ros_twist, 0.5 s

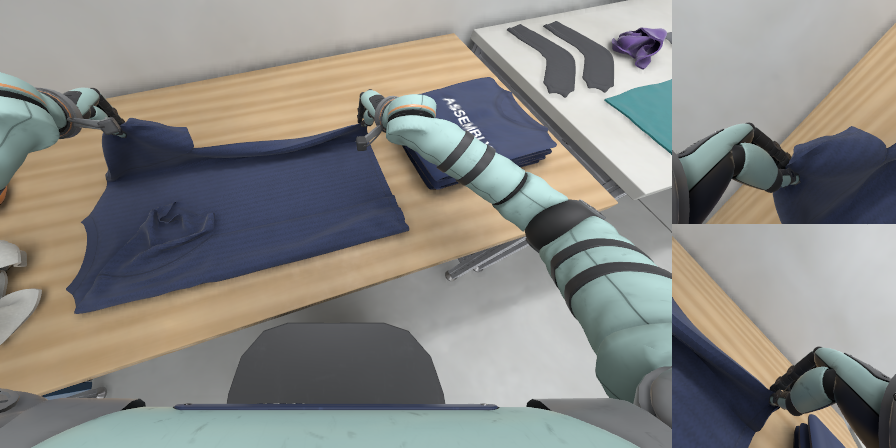R 647 -64 875, 38 12 -92, 87 28 40, 0, tips 12 33 104, 18 42 106, 2 39 106. L 537 417 950, 25 8 -96, -92 -30 -26, 0, tips 12 -30 105, 18 -41 105, 4 -40 106. Base. Head 0 53. Camera 161 1 1292, 45 0 -90, 0 -100 0

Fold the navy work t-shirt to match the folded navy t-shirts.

right_twist: {linear: {x: -0.009, y: -0.003, z: 0.001}, angular: {x: 0.00, y: -0.04, z: 0.00}}
right_gripper: {position: 0.000}
right_thumb: {thumb_x: 0.000, thumb_y: 0.000, thumb_z: 0.000}
right_index: {index_x: 0.000, index_y: 0.000, index_z: 0.000}
right_middle: {middle_x: 0.000, middle_y: 0.000, middle_z: 0.000}
left_twist: {linear: {x: -0.032, y: -0.008, z: 0.004}, angular: {x: 0.00, y: -0.03, z: 0.00}}
left_gripper: {position: 0.000}
left_thumb: {thumb_x: 0.000, thumb_y: 0.000, thumb_z: 0.000}
left_index: {index_x: 0.000, index_y: 0.000, index_z: 0.000}
left_middle: {middle_x: 0.000, middle_y: 0.000, middle_z: 0.000}
cmd_vel: {linear: {x: 0.000, y: 0.000}, angular: {z: 0.000}}
head: {pan: 0.00, tilt: 0.00}
